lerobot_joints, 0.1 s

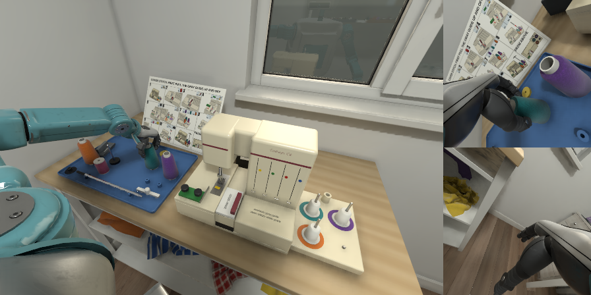R joints -23 38 1 114 20 -43 20, 341 -361 678, 0 0 -100, 100 0 0, 96, tips 15 -12 123, 21 106 124, 4 106 125. L joints 86 103 -96 97 61 -39 25, 382 660 890, -8 23 -97, -95 -30 0, 46, tips 15 -17 125, 23 -78 126, 7 -77 125. Torso joints 271. Base. Head 43 37. Camera 147 59 1340, 59 54 -60, 68 -74 0
{"right_j1.pos": -23.3, "right_j2.pos": 37.7, "right_j3.pos": 1.3, "right_j4.pos": 114.4, "right_j5.pos": 20.4, "right_j6.pos": -43.0, "right_j7.pos": 20.2, "right_grip.pos": 100, "right_thumb_x.pos": 15.0, "right_thumb_y.pos": -12.0, "right_thumb_z.pos": 123.1, "right_index_x.pos": 21.2, "right_index_y.pos": 105.6, "right_index_z.pos": 124.2, "right_middle_x.pos": 4.0, "right_middle_y.pos": 106.3, "right_middle_z.pos": 125.3, "left_j1.pos": 86.0, "left_j2.pos": 103.3, "left_j3.pos": -96.5, "left_j4.pos": 97.5, "left_j5.pos": 61.0, "left_j6.pos": -39.3, "left_j7.pos": 24.5, "left_grip.pos": 47, "left_thumb_x.pos": 15.4, "left_thumb_y.pos": -16.9, "left_thumb_z.pos": 124.6, "left_index_x.pos": 23.3, "left_index_y.pos": -78.3, "left_index_z.pos": 125.8, "left_middle_x.pos": 6.7, "left_middle_y.pos": -76.7, "left_middle_z.pos": 125.3, "t1.pos": 270.8, "forward.pos": 0.0, "left.pos": 0.0, "turn_left.pos": 0.0, "pan.pos": 42.6, "tilt.pos": 36.9}

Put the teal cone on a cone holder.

{"right_j1.pos": -23.3, "right_j2.pos": 37.7, "right_j3.pos": 1.3, "right_j4.pos": 114.4, "right_j5.pos": 20.4, "right_j6.pos": -43.0, "right_j7.pos": 20.2, "right_grip.pos": 100, "right_thumb_x.pos": 15.0, "right_thumb_y.pos": -12.0, "right_thumb_z.pos": 123.1, "right_index_x.pos": 21.2, "right_index_y.pos": 105.6, "right_index_z.pos": 124.3, "right_middle_x.pos": 4.0, "right_middle_y.pos": 106.3, "right_middle_z.pos": 125.3, "left_j1.pos": 86.0, "left_j2.pos": 103.3, "left_j3.pos": -96.5, "left_j4.pos": 97.5, "left_j5.pos": 61.0, "left_j6.pos": -39.3, "left_j7.pos": 24.5, "left_grip.pos": 39, "left_thumb_x.pos": 15.4, "left_thumb_y.pos": -20.2, "left_thumb_z.pos": 124.6, "left_index_x.pos": 23.3, "left_index_y.pos": -72.3, "left_index_z.pos": 125.8, "left_middle_x.pos": 6.7, "left_middle_y.pos": -71.7, "left_middle_z.pos": 125.3, "t1.pos": 270.8, "forward.pos": 0.0, "left.pos": 0.0, "turn_left.pos": 0.0, "pan.pos": 42.6, "tilt.pos": 36.9}
